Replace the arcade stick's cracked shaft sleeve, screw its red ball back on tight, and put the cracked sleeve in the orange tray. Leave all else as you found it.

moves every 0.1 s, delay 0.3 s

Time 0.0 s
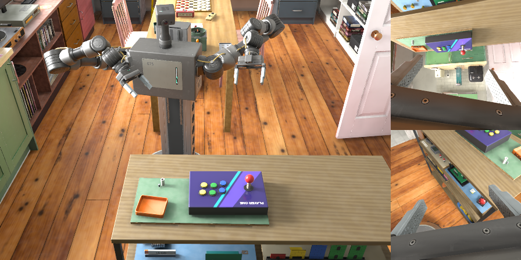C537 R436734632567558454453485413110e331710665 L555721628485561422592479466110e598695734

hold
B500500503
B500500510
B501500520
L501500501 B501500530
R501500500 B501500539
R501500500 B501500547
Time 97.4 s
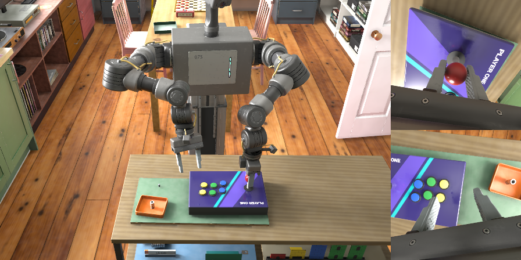C537 R489750516513592464406500467061e424671557 L546768518500600500486500401033e583671561

L500500500500515500500
hold
hold
L499500500500496500510
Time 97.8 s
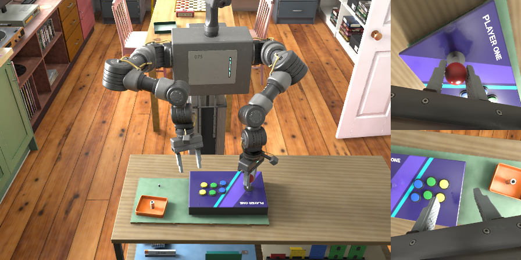C537 R489750516513592464405500467061e424671557 L546768518500600500431500427033e581667562

L499500500500489500500
L500500500500471500500
L501500500500453500500
L501500500500443500500
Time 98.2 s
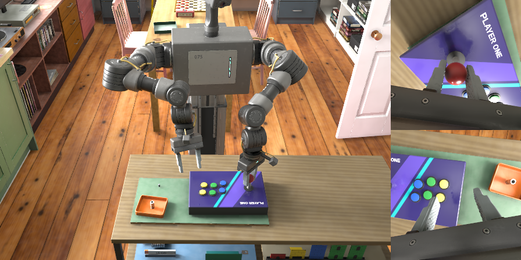C537 R489750516513592464405500467061e424671557 L546768518500600500431500428037e580667562

L500500501500441500500
L500500500500440500500
L500500500500440500500
L500500500500441500500
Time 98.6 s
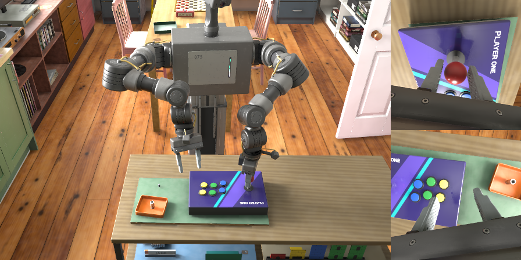C537 R489750516513592464405500467061e424671557 L546768518500600500489500401043e584672561

L500500500500441500500
L500500501500440500500e503507499
L500500500500441499500e499501500
L500500500500440499500e499501500
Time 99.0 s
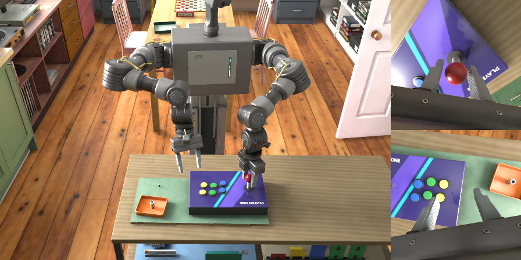C537 R489750516513592464405500467061e424671557 L546768518500600500566500424043e586678560

L500500500500440500500e500500500
L500500500500440500500
L500499500500440500500e500500500
L500500501500441500500e499498500
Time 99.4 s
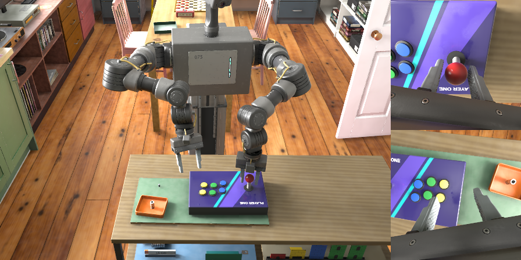C537 R489750516513592464405500467061e424671557 L546768518500600500600500497043e586679560

L500500501500441500500e499498500
L500500501500440500500e500499500
L500500500500440500500e499499500
L500500500500440500500e500500500
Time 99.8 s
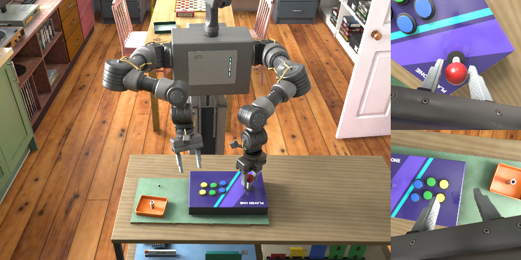C537 R489750516513592464405500467061e424671557 L546768518500600500570500572043e586679560

L500500500500441500500e500501500
L500499500500440500500e500501500
L500499500500440500500e500500500
L500500501500440500500e500499500
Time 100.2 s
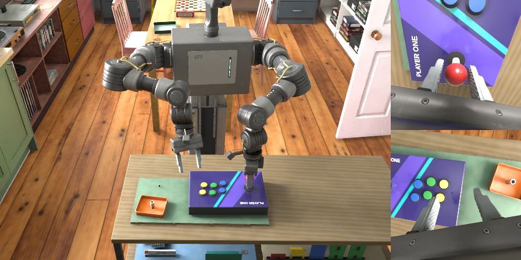C537 R489750516513592464405500467061e424671557 L546768518500600500505500600043e586679560

L500500501500441500500e501501500
L500500500500441500500e499500500
L500500500500445500460
L500500500500465500460
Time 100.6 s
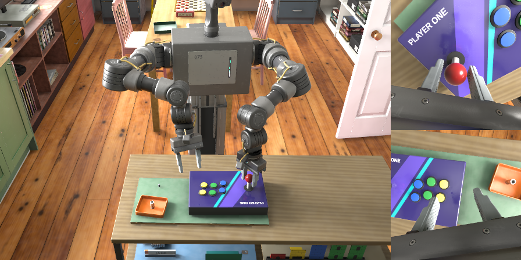C537 R489750516513592464405500467061e424671557 L546768518500600500430500571043e586679560

L500500500500491500460
L500500500500523500500e497492501
L499499500500546501490
L499499500500558500490
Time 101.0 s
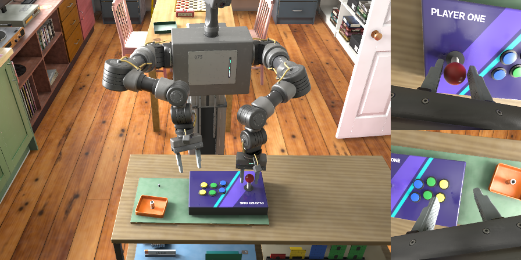C537 R489750516513592464405500467061e424671557 L546768518500600500400500509042e587680559

L499499500500560500490
L499499500500561501500e494484503
L499499500500561500500
L499499500500561500500e495490502
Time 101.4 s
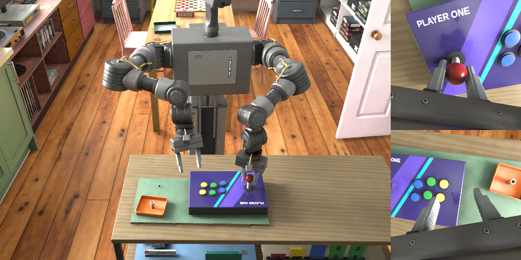C537 R489750516513592464406500467061e424671557 L546768518501600500416501555033e586677560

L499499500501560500500
L499499500500560500500e498498500
L499499500500560500500e500500500
L499499500500560500500e501503499
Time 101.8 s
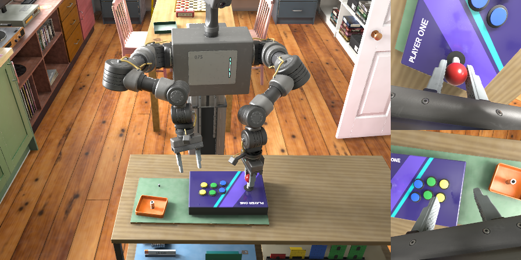C537 R489750516513592464406500467061e424671557 L546768518500600500495500600033e583671561

L499499500500561500500e500500500
L499499500500560500500e499500500
L499499500500560500500e498499500
L499499500500560500500e499499500
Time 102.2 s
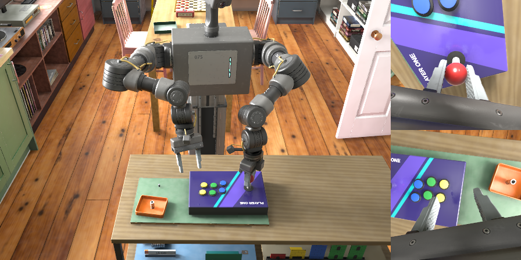C537 R490750516513592464406500467061e424671557 L546768518500600500571500571033e583671561

L500499500500560500500e499499500
L500499500500560500500e500500500
L500499500500560500500e501501500
L500499500500560500500e499500500
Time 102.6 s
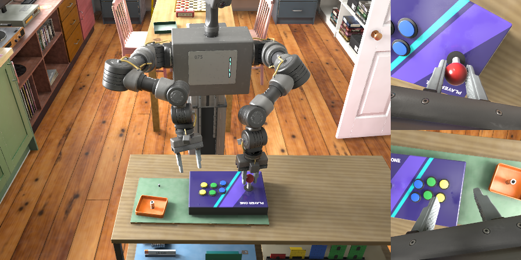C537 R490750516513592464405500467061e424671557 L546768518500600500600500506033e583671561

L500499500500560500500e499500500
L500499500500561500500e500500500
L500499500500561500500e500500500
L500499500500561500500e500500500
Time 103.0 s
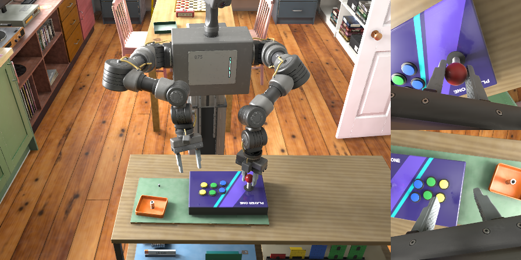C537 R489750516513592464405500467061e424671557 L546768518500600500572500430033e583671561

L500499500500560500500e501501500
L500499500500560500500
L500499500500556500500
L500499500500537500500
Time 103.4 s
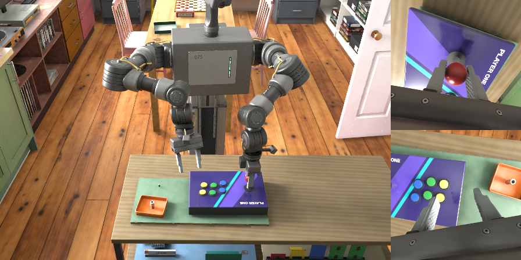C537 R489750516513592464405500467061e424671557 L546768518500600500485500401033e583672561

hold
L500499500500503500500
hold
hold
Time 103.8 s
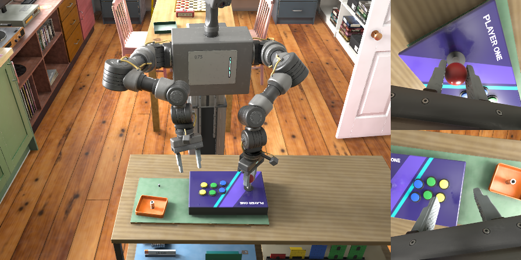C537 R489750516513592464405500467061e424671557 L546768518500600500430500429033e581669562

L500499500500496500510
L500499500500489500500
L500499500500471500500
L500501501500453500500
